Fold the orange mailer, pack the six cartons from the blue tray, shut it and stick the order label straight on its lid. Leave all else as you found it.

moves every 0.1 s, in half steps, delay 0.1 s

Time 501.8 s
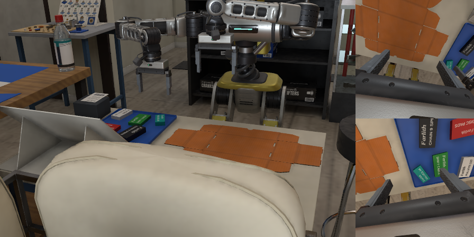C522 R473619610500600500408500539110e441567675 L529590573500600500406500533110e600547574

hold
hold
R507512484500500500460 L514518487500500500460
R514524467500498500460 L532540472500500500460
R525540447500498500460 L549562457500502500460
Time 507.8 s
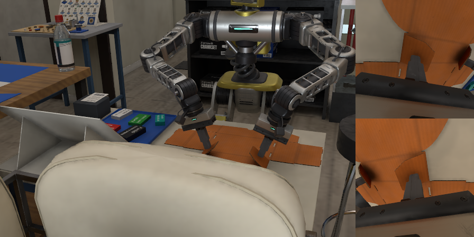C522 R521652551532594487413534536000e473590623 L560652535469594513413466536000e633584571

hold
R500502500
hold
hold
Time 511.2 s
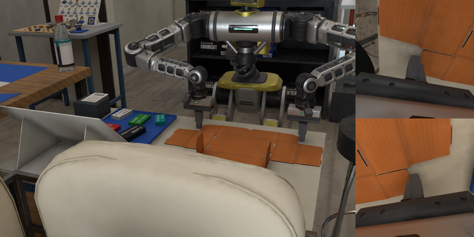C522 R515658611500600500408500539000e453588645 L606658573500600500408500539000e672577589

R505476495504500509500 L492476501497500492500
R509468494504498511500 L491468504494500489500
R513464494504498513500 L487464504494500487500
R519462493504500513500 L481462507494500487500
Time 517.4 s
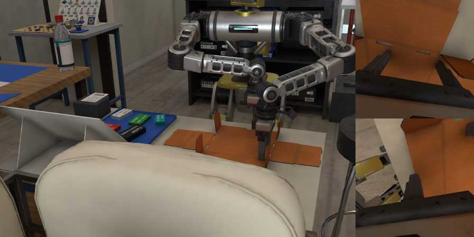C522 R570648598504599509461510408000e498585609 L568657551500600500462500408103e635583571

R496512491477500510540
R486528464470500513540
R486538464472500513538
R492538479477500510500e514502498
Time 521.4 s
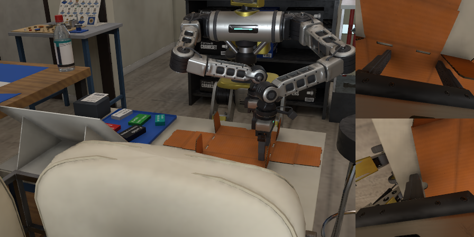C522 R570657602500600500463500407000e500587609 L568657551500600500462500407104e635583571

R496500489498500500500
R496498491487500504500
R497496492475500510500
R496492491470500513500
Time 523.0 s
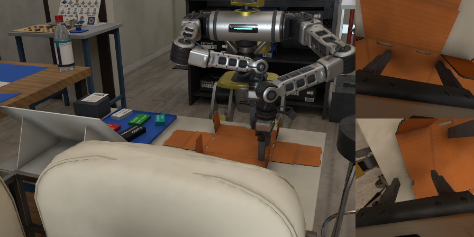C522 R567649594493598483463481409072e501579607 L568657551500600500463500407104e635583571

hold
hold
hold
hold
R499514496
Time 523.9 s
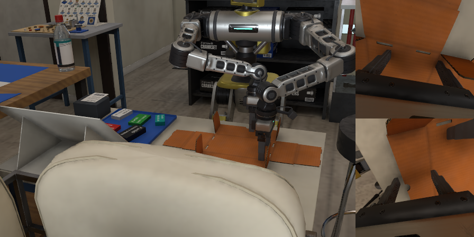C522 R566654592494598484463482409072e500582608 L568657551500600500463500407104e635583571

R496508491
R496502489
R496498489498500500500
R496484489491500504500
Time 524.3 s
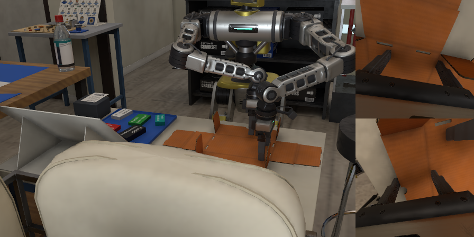C522 R565656590494598483464482408072e500583608 L568657551500600500463500407104e635583571

R495470485483500505500
R493466481490500492500
R490468475504498475500
R487472474508498464500
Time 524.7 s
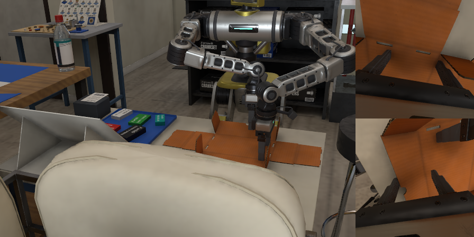C522 R565650588498598478464479409073e498580608 L568657551500600500463500407104e635583571

R487476472506498462500e426504529
R487482472502496465500e436504530
R489486473500496467460
R492496477502498475460
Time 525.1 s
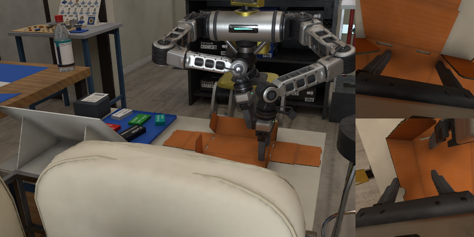C522 R563645584525595484463494407070e483581614 L568657551500600500463500407104e635583571

R492508479503500485460
R498512486503500493467
R499508492
R500516500
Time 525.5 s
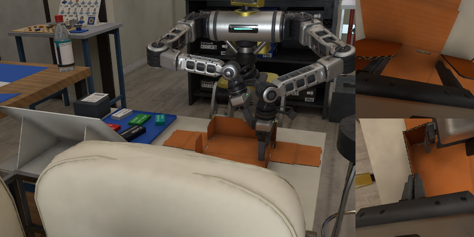C522 R563644581535593486463499407002e478583617 L568657551500600500463500407104e635583571

R500522500
R500524500
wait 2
L503508506
L503490504500502500504
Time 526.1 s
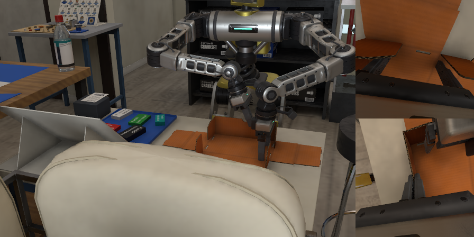C522 R563644581535593485463499407002e478583617 L568657551500600500463500407104e635583571

L498472488500500500500
L487460464500498502500
L478470443500498500500
L473484428
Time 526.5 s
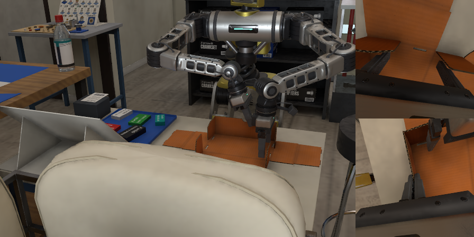C522 R563644581535593485463499407002e478583617 L567652548500600500463500407108e634581570

L479490427
L495494436
L515498457
L524500477
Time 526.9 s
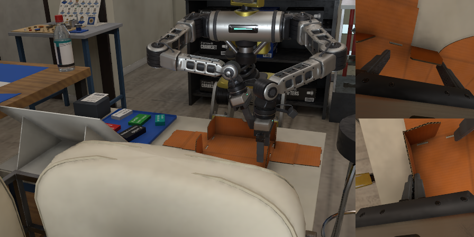C522 R563644581535593485463499407002e478583617 L564649534501600500464500407108e624580569

L518502489
L507502495
hold
hold
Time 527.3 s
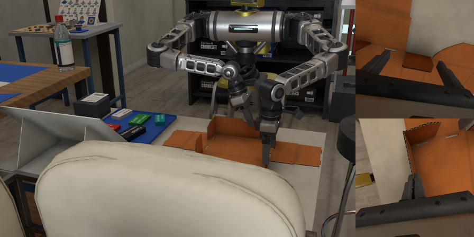C522 R563644581535593485463499407002e478583617 L567649531500600500464500407108e626580569

hold
hold
L500504498
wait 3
L504504511
L508502523
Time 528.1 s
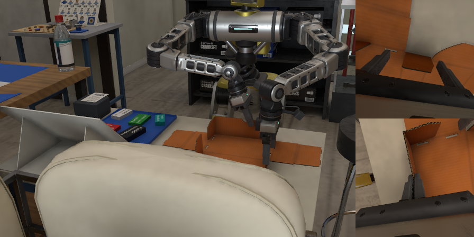C522 R563644581535593485463499407002e478583617 L567649531500600500464500407108e626580569

L510494523
L507484519502500502497
L510480521
L511478527
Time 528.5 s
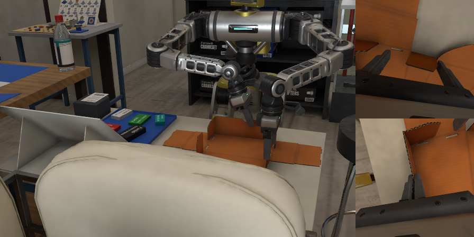C522 R563644581535593486464499407002e478583617 L569646535499600499464498407106e631579569

L514478532
L515480540504500497495
L521484547
L524490555506500497494
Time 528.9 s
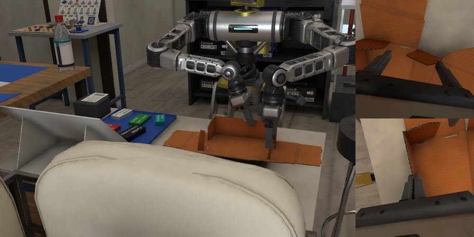C522 R563644581535593486464499407002e478583617 L571640541499600497464497407102e636576570

L525500561
L525512561508500497471
L518524546
L510530525506500499500
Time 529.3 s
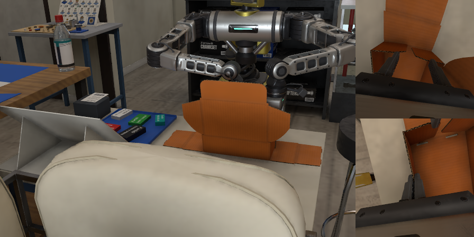C522 R563644581535593486464499407002e478583617 L576639553500600498464498407068e644575572

L506526511
hold
hold
R500518498
R500514498502502500522
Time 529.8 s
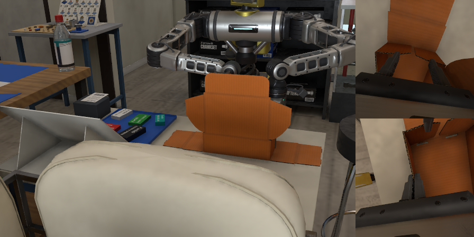C522 R563644581535592485464499407002e478583617 L576640554499600498464498407067e646575573

R500512498
hold
hold
R498496500
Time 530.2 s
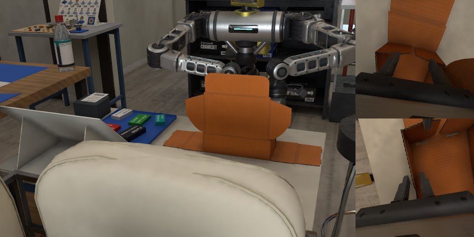C522 R563646581535593486463500407024e478584617 L576640554499600499464498407067e646575573

R492478503503500504500
R483456505503500508500
R465438510508510511500
R444436516515522516500
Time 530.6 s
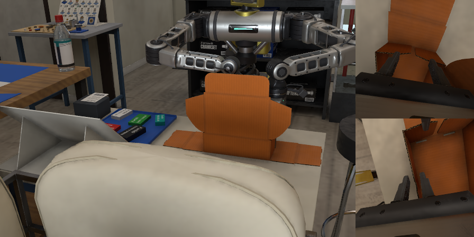C522 R560639582531594487462500407024e477581617 L576640554499600499464499407067e646575573

R418460521522544519500e470454515
R398488522524564520500e458464528
R382504521521574517500
R376506520517576513476
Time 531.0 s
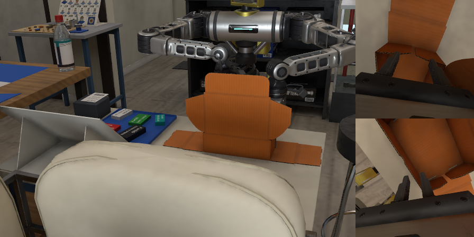C522 R541632587515599493431505428024e470571621 L576640554499600499464499407067e646575573

R372506521515578514500
R374510520513576514500
R379524515510570510500e454498563
R384542512507564507500e459506564
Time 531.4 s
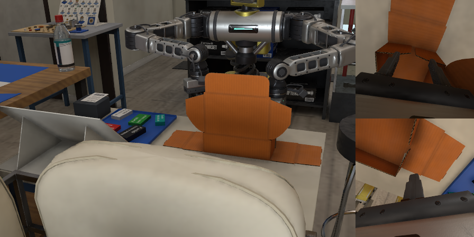C522 R513633591503600497402502478000e456570634 L576640554499600499464499407067e646575573

R392556509505558503500
R399566506502550502500
R409570504500544500500
R423568501500538500500
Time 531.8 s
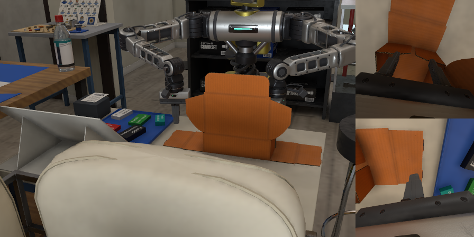C522 R490646593500600500402500520000e449573648 L576640554499600499464499407067e646575573

R453558500500524500500
R481546497500512502500
R498528498
hold
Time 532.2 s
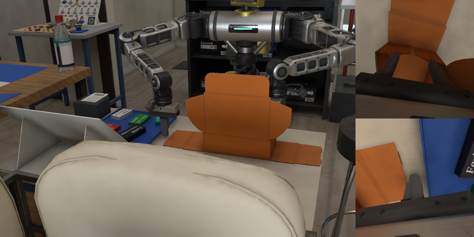C522 R481657593500600500407500536000e447578652 L576640554499600499464499407067e646575573

hold
R500500498
R500500498
R506500497
R513500494
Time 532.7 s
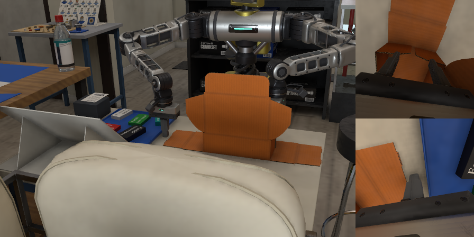C522 R482658593500600500407500536000e447579652 L576640554499600499464499407067e646575573

R515500493
R513500494
R511492496e501490494
R508482497
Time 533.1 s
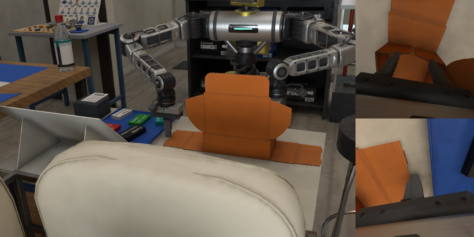C522 R484657592499600500407499536000e448579650 L576640554499600499464499407067e646575573

R509472494499500496500
R515464493499500494500
R521456490494500487500
R528452487490500475500
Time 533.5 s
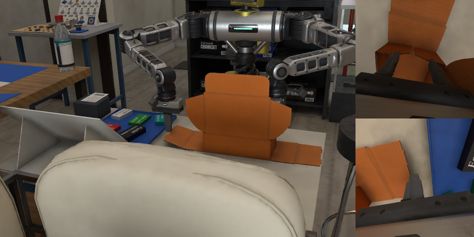C522 R486651592501600500407501536000e448576650 L576640554499600499464499407067e646575573

R534458486489500470500
R536466484488498468510
R536482484488498468508
R532498486488500468517
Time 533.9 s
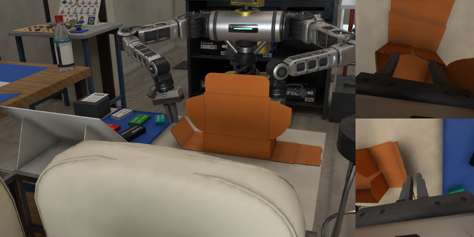C522 R492642590523597492409524534006e446575655 L576640554499600499464499407067e646575573

R523516490489500473500
R513538494493500483524
R506548497496500491500
R502546498499502496529
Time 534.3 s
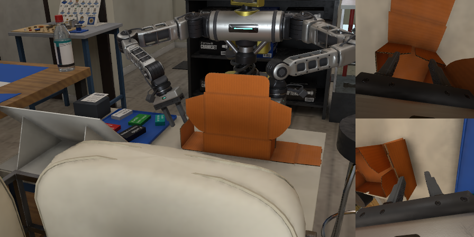C522 R496645588538591485415541532044e445578660 L576640554499600499464499407067e646575573

R515504491
R530472487500500500503e503486481
R545460480
R555464476
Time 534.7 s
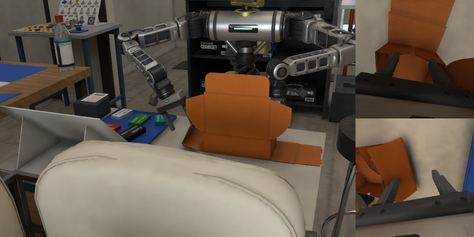C522 R500644587540590485416543532076e446579658 L576640554499600499464499407067e646575573

R561476475
R561486475500500500496
R559494475
R555498476500500502488
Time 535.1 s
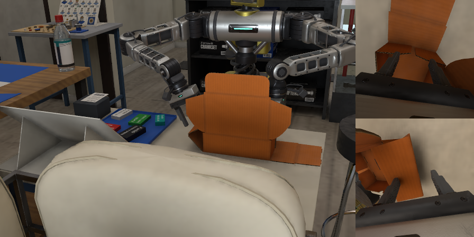C522 R513640582539591485415542532072e449578649 L576640554499600499464499407067e646575573

R545502480503500506500e524492453
R536504484504500509484e525488455
R528508487507500515500
R525512490510500523492
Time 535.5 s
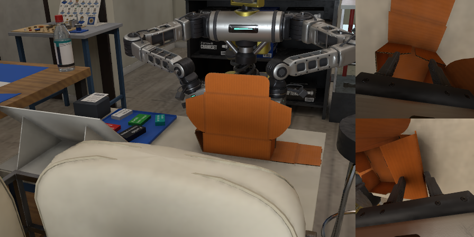C522 R522639578534593486413537533044e454577639 L576640554499600499464499407067e646575573

R519518495513500526500
R514522500517498527496
R510528510524498522500
R507530519529498517500
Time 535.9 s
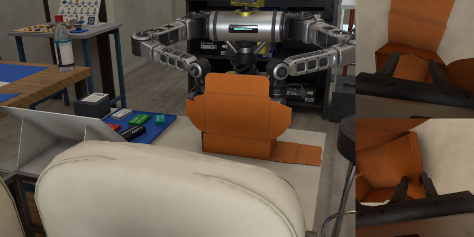C522 R526642577516599497408516535033e463575627 L576640554499600499464499407067e646575573

R505530526534498510500
R505528530535498504497
R504528534536498498500
R502528534535498492500
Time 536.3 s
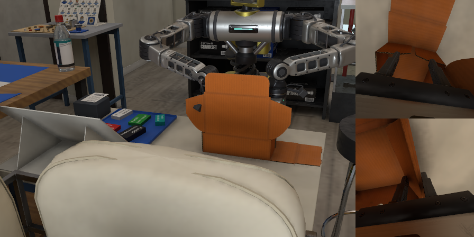C522 R527647582510597520407502536030e471577621 L576640554499600499464499407067e646575573

R501524530531498490500
R501522526525500492477
R499522518515500495500
R502522510
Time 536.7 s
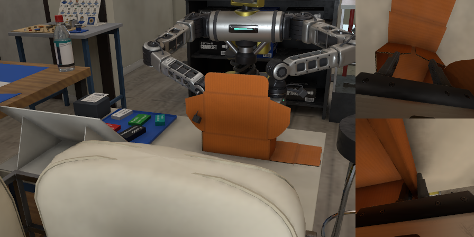C522 R527651588516591538407501537010e474583620 L576640555499600499464499407068e646575573

R502532510506498499500
R502544512508498499500
R502550514
R502550514506498497500
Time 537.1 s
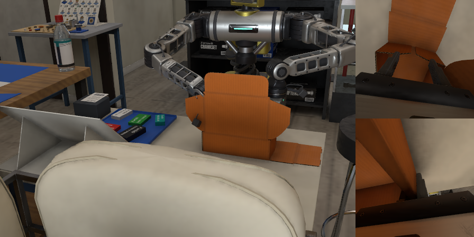C522 R527653588516590541407500536009e475584619 L576640555499600499464499407068e646575573

R502548514
R500546514508498497503
Re506516501
R501544518
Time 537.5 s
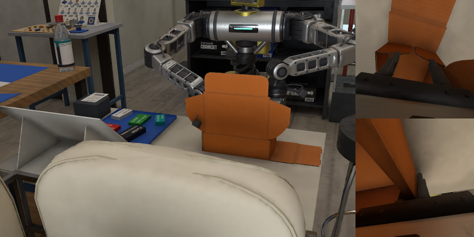C522 R527655588516591538407501536012e475585620 L576640555499600499464499407067e645575572

hold
R502536520
R501524518518498497500
R503510516516498497494
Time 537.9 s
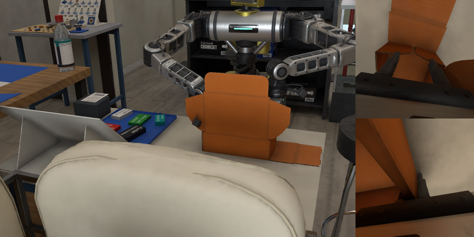C522 R527655587516592536407502536012e474584620 L576640555499600499464499407067e645575572

R502504514514498498500
R504502511
R504502509511498496500
R504502509511498496497
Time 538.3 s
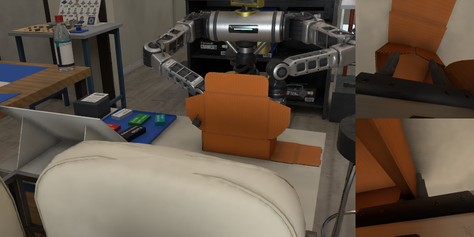C522 R527655588515592536407500537009e474584620 L576640555499600499463499407067e646575573

hold
hold
R501508504506498497500 L504496501502502500500
R500514502500500498500 L514474502502508500500
R500514500 L555472492500530500500e546476516
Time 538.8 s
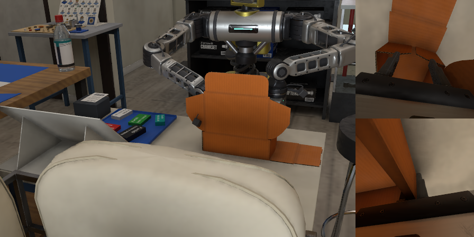C522 R528655588515592536407501537009e474584620 L577639555500600500463500407068e646575573

R500514502502500500504 L597488485500556500460
L612510478502570500460
L605522475502576500460
L583532473500580500472
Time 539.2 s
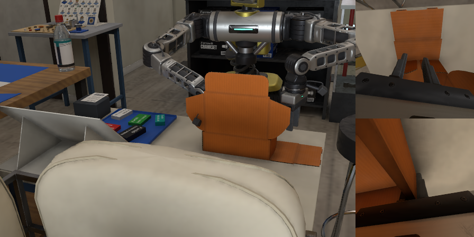C522 R528655588514592535407500537009e474584620 L594636552500600500432500426028e660572579

L560540469500584500500
L547542467500584498500
L543544468500584498500
L543548468500584500500e505506505
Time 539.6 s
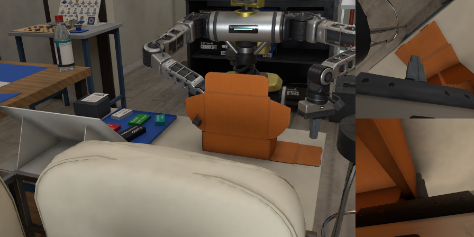C522 R528655588515592535407500537009e474584620 L609644546500600500402500479000e668574585

L540552471500580500500e503506504
L523552480500556500500
L508548490500530500500
L502528498498512500500
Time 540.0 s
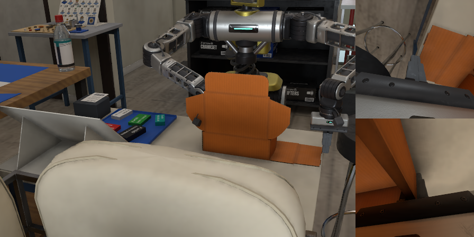C522 R528655588515592535407500538009e474583620 L617655541500600501405500532000e668576585

hold
L498502500500500500500
hold
hold
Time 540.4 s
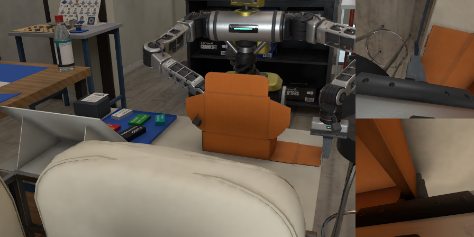C522 R528655588515592535407500538009e474583620 L617658540500600500407500538000e667577585

L494504501
L491504504
L489504506
L489502506
L491494506
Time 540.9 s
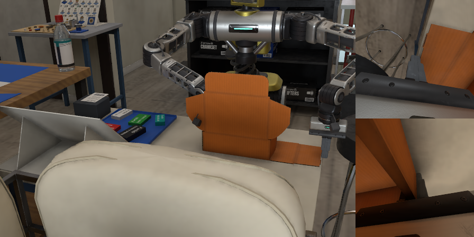C522 R528655588515592535407500538009e474583620 L616658541500600500407500537000e667577585

L492482503
L489470504
L483464505503500506500
L477458508507500515500
